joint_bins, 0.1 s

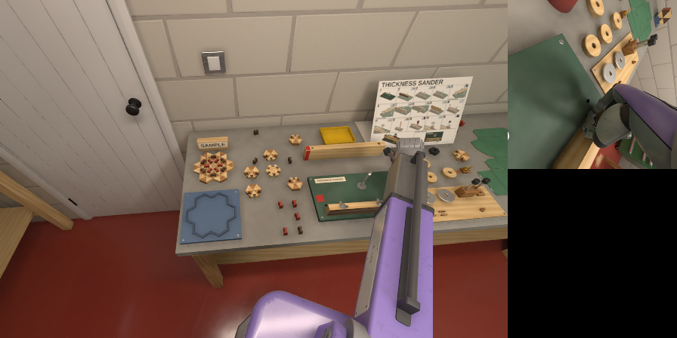R joints 10 82 169 -25 -89 49, 634 -171 47, -50 15 -85, 34 -87 -35, 0, tips 16 35 121, 16 63 122, 7 33 76, -8 30 69, -17 31 61. Torso joints 699. Base. Camera 27 195 831, 57 20 -80, 33 -94 0

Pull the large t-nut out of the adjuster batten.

128 128 127 128 128 128 0 128 128 128 128 128 128 128 128 128 128 128 128 128 128 128 128 128 128 128
